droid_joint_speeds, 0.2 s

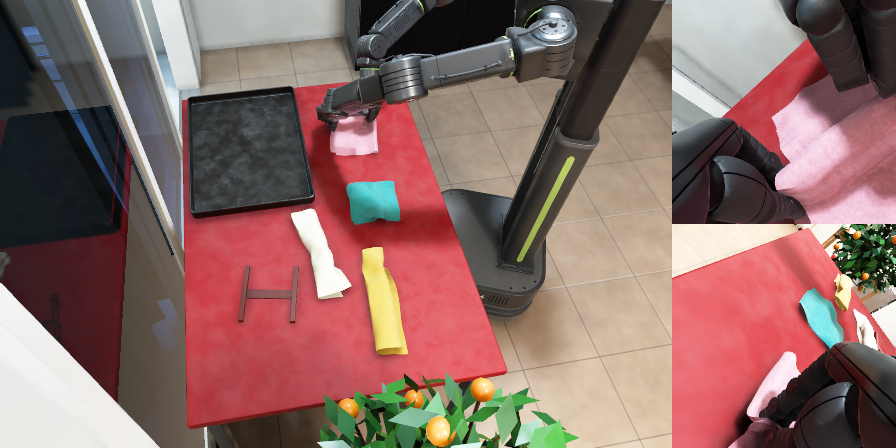R joints 56 17 -84 75 92 -50 -68, 460 57 39, 12 7 -99, -36 93 3, 0, tips 13 28 105, 21 40 105, 7 42 107, -9 36 47, -18 35 43. L joints 81 22 -133 66 -23 15 110, 564 93 13, 0 -1 -100, -45 89 -1, 0, tips 12 -35 106, 21 -43 106, 5 -41 105, -8 -34 50, -17 -33 45. Torso joints 759. Base. Camera 293 1263 1161, 13 -58 -81, -97 -23 1

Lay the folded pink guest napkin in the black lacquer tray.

[0.00, 0.00, 0.00, 0.00, 0.00, 0.00, 0.00, 1.00, 0.000, 0.000, 0.000, 0.000, 0.000, 0.000, 0.000, 0.000, 0.000, 0.000, 0.000, 0.000, 0.000, 0.000, 0.000, 0.00, 0.00, 0.00, 0.00, 0.00, 0.00, 0.00, 1.00, 0.000, 0.000, 0.000, 0.000, 0.000, 0.000, 0.000, 0.000, 0.000, 0.000, -0.002, -0.006, -0.002, -0.005, -0.006, 0.000, 0.000, 0.000, 0.00]
